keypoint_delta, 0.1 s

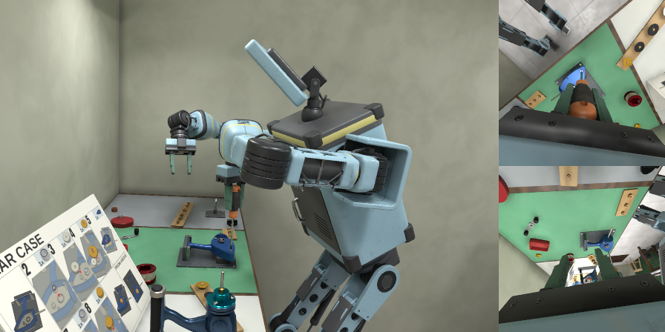R -229 310 1380, 15 83 -54, 96 1 28, 48. L -22 339 1101, 1 100 -1, -70 0 -71, 32. Base. Camera 540, 1 19 98, 100 -7 0

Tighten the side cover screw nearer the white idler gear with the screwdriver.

R500500500 L499498499531500520473500483
